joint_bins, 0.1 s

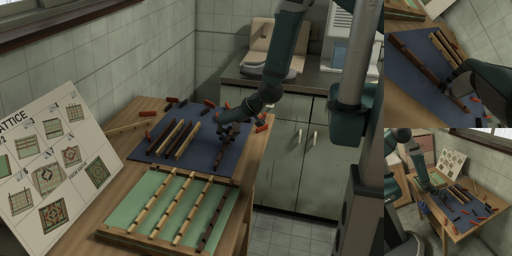R joints -77 51 121 -34 -13, 167 491 31, 16 6 -99, 4 100 7, 0, tips 15 38 124, 16 57 125, 6 43 72. Torso joints 694. Base. Camera -980 306 662, 86 23 -45, 26 -96 1

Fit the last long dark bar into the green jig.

128 126 129 129 128 1 128 128 128 128 127 128 128 128 127 128 128 128 128
